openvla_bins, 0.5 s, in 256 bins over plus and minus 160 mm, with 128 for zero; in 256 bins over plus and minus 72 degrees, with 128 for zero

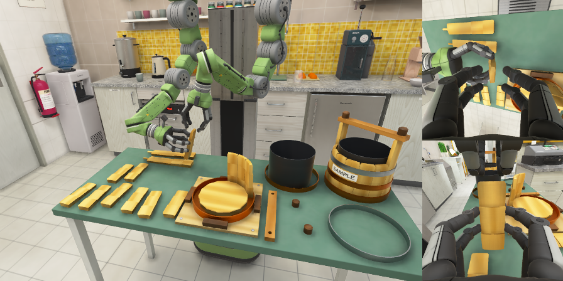R -94 12 999, 94 32 -14, -27 42 -86, 39, tips 18 -27 146, 18 27 146, -18 27 146, -18 -27 146. L -66 -61 955, -22 85 48, 94 32 -14, 34, tips 19 25 147, 18 -25 147, -18 -25 147, -18 25 147. Base. Camera 1370, -4 -90 -43

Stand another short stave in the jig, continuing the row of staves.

128 128 128 128 128 128 48 128 128 128 128 128 128 128 128 128 128 128 128 124 145 137 129 128 129 45 128 124 128 128 133 128 128 133 128 128 124 128 128 128 128
